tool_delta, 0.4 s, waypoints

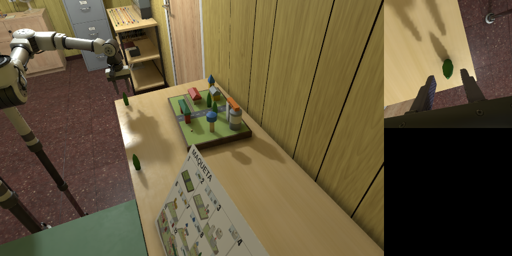R -400 601 1096, 0 100 0, -97 0 -26, 44. Base. Camera 686, -5 62 78, 100 8 0

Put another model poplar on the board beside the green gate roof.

R500500556500500500460 B500500500
